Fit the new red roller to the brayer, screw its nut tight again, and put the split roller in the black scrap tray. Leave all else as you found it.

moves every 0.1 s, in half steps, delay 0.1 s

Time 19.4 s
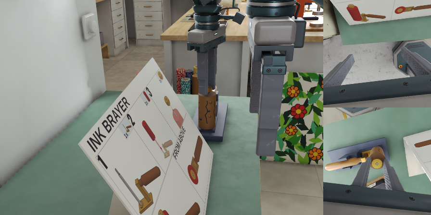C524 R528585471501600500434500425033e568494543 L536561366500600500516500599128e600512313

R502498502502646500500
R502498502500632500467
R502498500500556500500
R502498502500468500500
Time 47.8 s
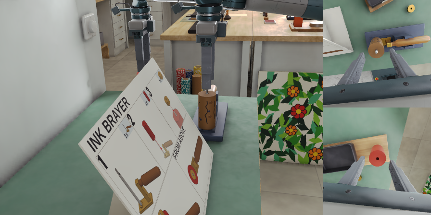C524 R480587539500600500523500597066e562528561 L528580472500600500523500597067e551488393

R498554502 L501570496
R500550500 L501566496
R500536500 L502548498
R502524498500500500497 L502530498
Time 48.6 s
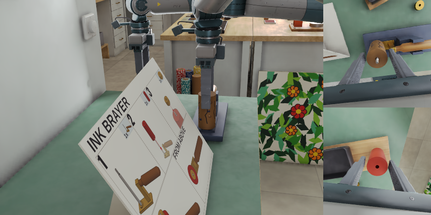C524 R479598539500600500523500597063e561535561 L528594471500600500523500597064e547495394

R504498501500500502460 L502500498500500500460
R504498501500500500490 L500498498500500500460
R502498500500500500490 L500498500500500500490
R502496498500500500490 L500496500500500500490
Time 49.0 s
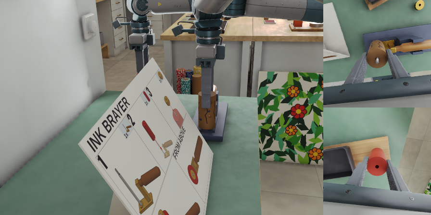C524 R479598539500600500523500597047e562535562 L528594471500600500523500597049e547495394

R502486498 L502490498500500502490
R504470499 L502478498
R507444495 L502454498
R510420490 L502428498500500500500
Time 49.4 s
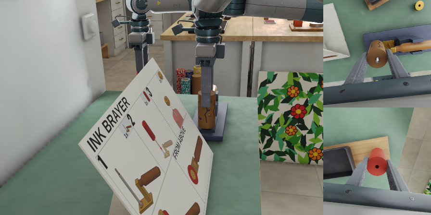C524 R479596539500600500523500597047e561534561 L528593471500600500523500597049e547494394

R520404476 L502400498e522460494
R529398459 L502384498e528452496
R541400441 L502372498e532448495
R550404429 L504376491e533454491
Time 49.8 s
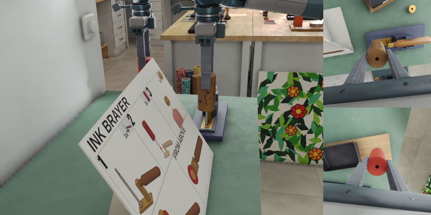C524 R481582535500600500523500597047e562527561 L528577471500600500523500597049e551488392

R559416417 L506392471
R563426409 L508418442
R567436400e505462487 L512450406
R570444394e502464480 L516476381
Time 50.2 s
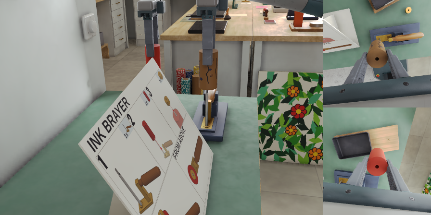C524 R490569522499600500523500597047e564519562 L528561466500600500523500597049e557481388

R572450393e501466476 L519494365
R574456393 L520500359
R574464393 L519502357e545526375
R574472393 L519502357e549530378
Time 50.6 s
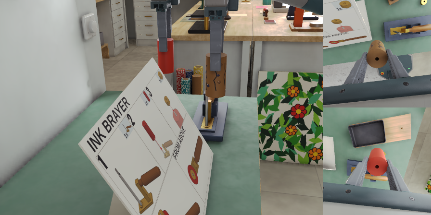C524 R501561505499600500523500597047e565513559 L531560445500600501523499597049e563482369

R575482391 L521502357e554534381
R575488391 L520502359e558542384
R574494393 L520502361e560546390
R571496401 L518502371e558548402
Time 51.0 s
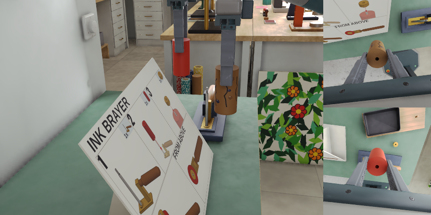C524 R512559487499600500523500597047e564509554 L533561421500600501523499597049e572487348

R558498418 L515500395e547540424
R543498442 L512500425e534530448
R525498469 L507498459
hold
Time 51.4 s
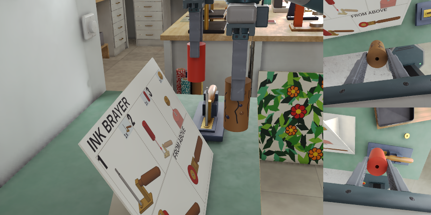C524 R521559474500600500523500597047e563508547 L535561404500600501523499597049e581494333

R507496497 L503496497
hold
hold
hold
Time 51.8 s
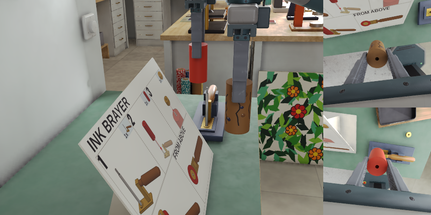C524 R522559473500600500523500597047e563508546 L535561403500600500523500597049e582495332

hold
L503496503
R503496505
hold
hold
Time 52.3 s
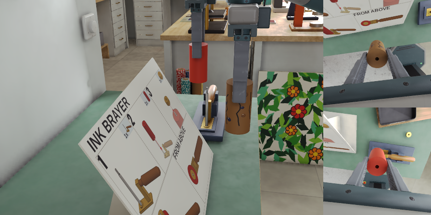C524 R522559473500600500523500597047e563507546 L535561403500600500523500597049e582495332

hold
R508498500
R515502499
R526506495
R534510495
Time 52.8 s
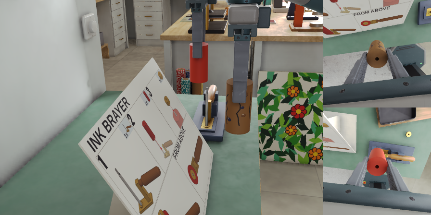C524 R522559473500600500523500597047e563507546 L535561403500600500523500597049e582495332

R534514495
R528518496
R517522498
R510526500
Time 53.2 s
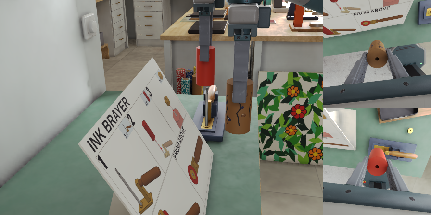C524 R527561472499600500523500597047e563508548 L536561403500600500523500597049e582495332

R506532501
R503540503
R502552502
R503564503
